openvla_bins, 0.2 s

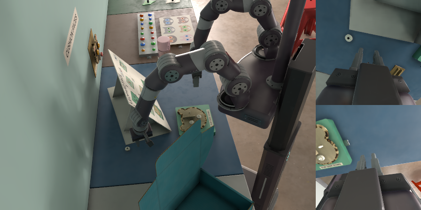R 206 -119 1714, 7 71 70, -3 -70 71, 20. L -75 176 1499, 1 56 83, 94 -28 18, 33. Base. Camera 1229, -6 -71 -70

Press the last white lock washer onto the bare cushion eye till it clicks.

128 128 128 128 128 128 53 94 132 135 147 135 143 89 128 128 128
